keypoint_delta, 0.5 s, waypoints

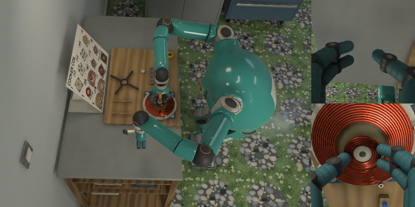R 88 1479 902, 1 100 -1, -100 1 1, 37, tips 0 -27 146, 12 27 147, -12 27 146. L -11 1407 619, 1 100 0, -4 0 100, 26, tips 0 22 145, 12 -21 146, -12 -21 146. Base. Camera 1552, 4 86 51, 100 -4 0

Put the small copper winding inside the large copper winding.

R500513500485500500514499500t500514496i500489497m500491498 L500500500500500495500500504t500500500i500500500m500500500 B500500501
